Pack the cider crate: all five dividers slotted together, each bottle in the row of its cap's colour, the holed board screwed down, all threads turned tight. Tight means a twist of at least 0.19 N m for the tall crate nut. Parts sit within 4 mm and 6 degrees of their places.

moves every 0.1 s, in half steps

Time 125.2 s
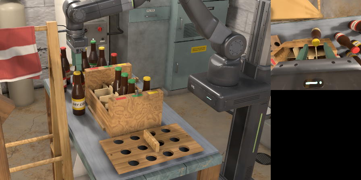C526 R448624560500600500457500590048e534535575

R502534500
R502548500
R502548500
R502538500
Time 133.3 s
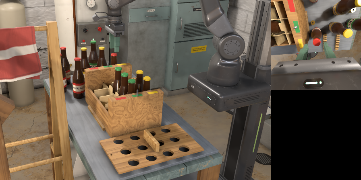C526 R482624617500600500457500590048e557513602

R502500502
hold
hold
hold
R502516498
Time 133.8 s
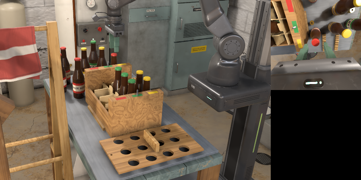C526 R482624617500600500457500590048e557513603

R502536498
R502548498
R502546498
R502538498
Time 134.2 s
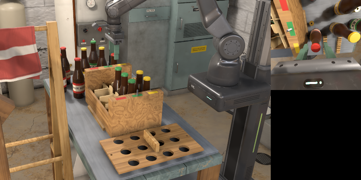C526 R482634617500600500457500590048e552516602

R502528498
R504514501
hold
hold
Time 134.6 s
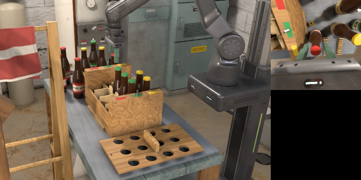C526 R482637617500600500457500590048e550517602

R502498498500500500460
R502498498500500500460
R502498498500500500460
R502498500500500500460
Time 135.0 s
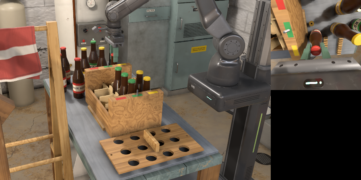C526 R482637617500600500457500590029e550517602

R502498500500500500490
R502498500500500500490
R502496498500500500490
R502480498
R502458496
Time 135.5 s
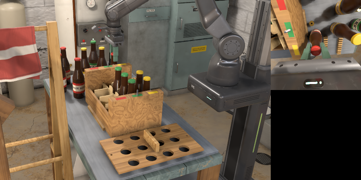C526 R482636617501600500457500590029e550517602

R503428494500500502500
R505406493
R503392492
R503388492
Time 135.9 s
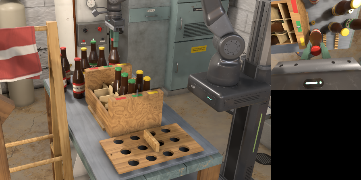C526 R482618615500600500457500590029e560511602

R501388490
R502390488
R503394476
R507402459
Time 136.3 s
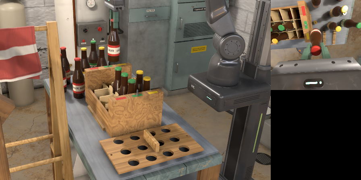C526 R482593611500600500457500591029e569507601

R509426431
R510452408
R509472394
R510484392
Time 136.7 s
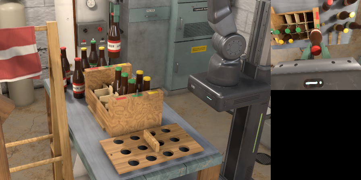C526 R484584595500600500457500590029e574505597

R510490392
R512490393
R512490391
R512490391
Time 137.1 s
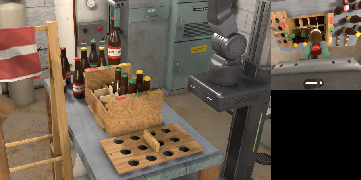C526 R486582568500600500457500590029e574506590

R512490393
R512490393
R510492392
R509500394
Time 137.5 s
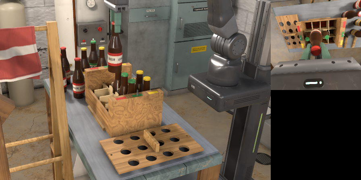C526 R487581545500600500457500590029e573508581

R510526408
R507550428
R505554458
R504544484
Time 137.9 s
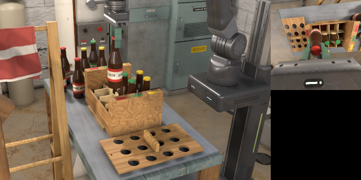C526 R488591531500600500457500590029e569512573

R502522500
R502506502
hold
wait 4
R501496504
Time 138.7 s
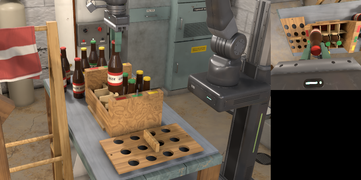C526 R488594531500600500457500590029e569512572

hold
hold
hold
R502520502
